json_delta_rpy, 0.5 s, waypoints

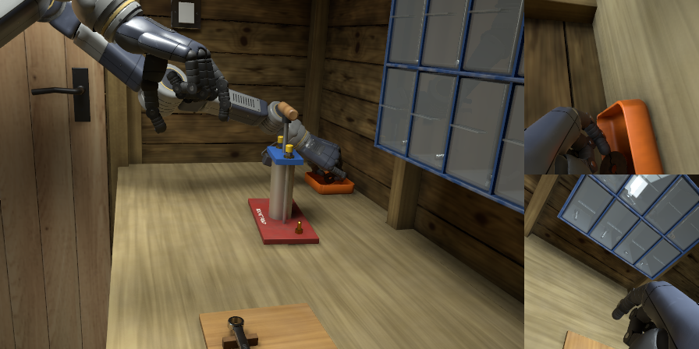R 529 -113 273, 21 5 -98, 94 26 22, 47, tips 15 4 123, 15 89 124, 6 44 74, -10 40 66, -21 39 59. L 684 549 27, 30 64 -71, -89 46 4, 18, tips 16 -23 107, 17 -68 108, 6 -44 67, -10 -42 60, -21 -40 54. Base. Camera 750 -698 377, -20 94 -27, 97 22 5

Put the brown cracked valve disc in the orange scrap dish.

{"right": {"position": {"x": 0.0, "y": -0.1, "z": 0.0}, "rotation": {"roll": 0.1, "pitch": 0.0, "yaw": 0.0}, "thumb": {"thumb_x": -0.1, "thumb_y": 0.3, "thumb_z": -0.2}, "index": {"index_x": 0.0, "index_y": 0.2, "index_z": 0.0}, "middle": {"middle_x": 0.0, "middle_y": 0.0, "middle_z": 0.1}, "ring": {"ring_x": 0.0, "ring_y": 0.0, "ring_z": 0.1}, "little": {"little_x": 0.5, "little_y": 0.1, "little_z": -0.9}}, "left": {"position": {"x": 0.1, "y": -0.5, "z": -9.4}, "grip": 0.15, "thumb": {"thumb_x": -0.6, "thumb_y": -1.2, "thumb_z": -0.9}, "index": {"index_x": 0.2, "index_y": 2.1, "index_z": -1.2}, "middle": {"middle_x": 0.0, "middle_y": 0.0, "middle_z": 0.5}, "ring": {"ring_x": -0.1, "ring_y": 0.0, "ring_z": -0.1}, "little": {"little_x": 0.4, "little_y": -0.1, "little_z": 0.1}}, "base": {"forward": 0.0, "left": -0.1, "turn_left": 0.0}}
